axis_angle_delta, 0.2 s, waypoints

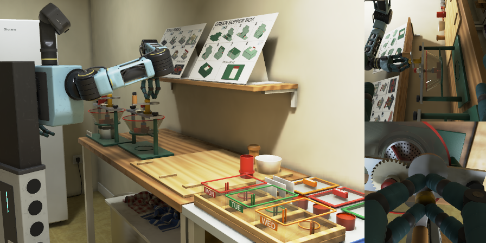R 463 -153 271, 0 0 -100, -24 -97 0, 0, tips 18 -6 132, 19 7 132, -19 7 132, -19 -7 131. L 164 236 155, 21 -98 3, 3 -3 -100, 112, tips 19 66 131, 19 -66 131, -19 -66 131, -19 66 131. Base. Camera -824 -1454 448, 75 65 -16, 65 -76 -1

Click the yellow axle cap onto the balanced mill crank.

right position: 0.0 0.0 -1.1; rotation: 0.04 1.00 -0.03 0.1; thumb: 0.0 0.5 -0.2; index: 0.0 -0.7 -0.3; middle: 0.0 -0.4 -0.2; ring: 0.0 0.3 -0.1
left position: 0.0 0.0 0.0; rotation: 1.00 -0.03 -0.05 0.1
base: 0.0 0.0 0.0
